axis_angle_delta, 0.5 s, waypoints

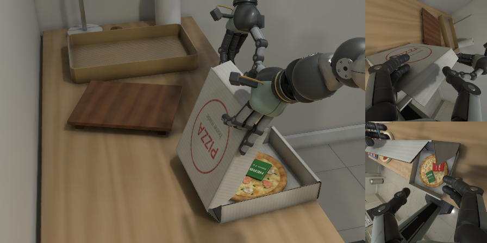R 465 -129 251, 15 57 -81, 39 -78 -49, 69, tips 0 -44 145, 23 43 147, 0 42 147, -23 102 129. L 539 55 274, 26 -75 -61, -38 -65 65, 70, tips 0 45 145, 23 -42 146, 0 -43 146, -23 -100 131. Base. Camera 840 849 791, -18 -81 -56, -97 22 -1

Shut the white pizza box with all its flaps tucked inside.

right position: 6.7 0.8 3.5; rotation: 0.44 -0.20 0.87 25.5; gripper: 6.9; thumb: 0.0 0.0 0.0; index: 0.0 0.0 0.0; middle: 0.0 0.0 0.0; ring: 0.0 0.0 0.0
left position: -0.8 1.3 0.5; rotation: -0.50 -0.38 -0.78 10.6; gripper: 7.0; thumb: 0.0 0.0 0.0; index: 0.0 0.0 0.0; middle: 0.0 0.0 0.0; ring: 0.0 -0.3 -0.3
base: 0.0 0.0 0.0
